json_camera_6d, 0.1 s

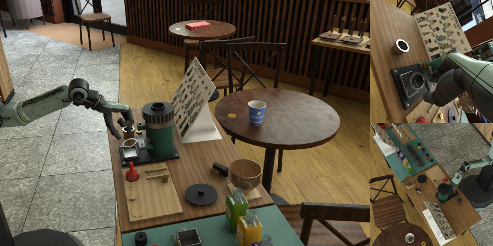R -251 40 1471, 27 92 30, 71 -40 58, 18, tips 20 30 149, 20 82 150, 8 52 90, -13 48 80. Base. Camera 1680, -1 -87 -49
{"arm": {"position": [-0.251, 0.040, 1.471], "rotation": [-0.648, -0.054, 0.760, 0.712, -0.397, 0.579], "gripper": 0.018, "thumb": [0.020, 0.030, 0.149], "index": [0.020, 0.082, 0.150], "middle": [0.008, 0.052, 0.090], "ring": [-0.013, 0.048, 0.080]}, "base": [0.000, 0.000, 0.000]}

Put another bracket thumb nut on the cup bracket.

{"arm": {"position": [-0.249, 0.058, 1.435], "rotation": [-0.634, -0.151, 0.759, 0.745, -0.382, 0.546], "gripper": 0.018, "thumb": [0.020, 0.030, 0.149], "index": [0.020, 0.082, 0.150], "middle": [0.007, 0.052, 0.089], "ring": [-0.013, 0.048, 0.080]}, "base": [0.000, 0.000, 0.000]}
